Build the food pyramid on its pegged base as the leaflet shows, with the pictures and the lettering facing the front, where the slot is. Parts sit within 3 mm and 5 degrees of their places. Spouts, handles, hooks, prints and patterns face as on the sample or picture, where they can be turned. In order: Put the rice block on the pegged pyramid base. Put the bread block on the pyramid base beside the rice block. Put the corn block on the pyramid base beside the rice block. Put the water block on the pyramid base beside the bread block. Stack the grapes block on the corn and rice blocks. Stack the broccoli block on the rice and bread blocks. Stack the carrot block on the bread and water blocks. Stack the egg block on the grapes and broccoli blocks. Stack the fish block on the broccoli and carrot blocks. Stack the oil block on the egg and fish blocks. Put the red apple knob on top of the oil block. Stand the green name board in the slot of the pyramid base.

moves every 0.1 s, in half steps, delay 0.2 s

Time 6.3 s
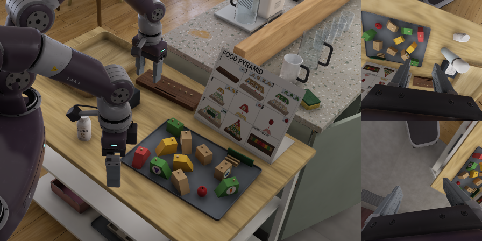C541 R480718451499600500502500600094e427625428 L497740569500600500419500559051e451638542

B488543420
R498498498 B488541422
B488540425
B489538428
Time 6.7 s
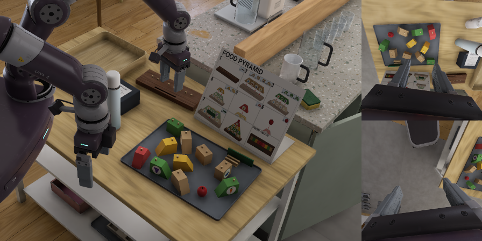C541 R468718450499600500526500596094e411625441 L515740561500600500436500577051e463638545

B490536432
B490534437
B490531441
B491528446
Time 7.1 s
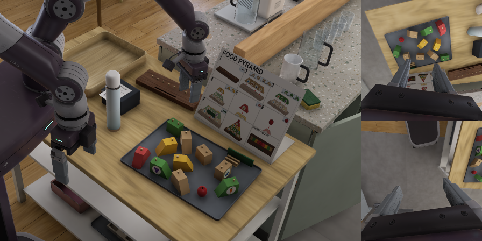C541 R457718452499600500548500587094e398625459 L529740548500600500456500590051e476638545

B492525452
B493522458
B494519464
B495516470
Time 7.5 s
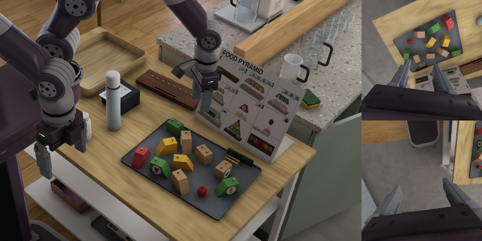C541 R451718454499600500560500580094e394625467 L535740540500600500469500595051e482638544

B496512477
B497509484
B498505490
hold
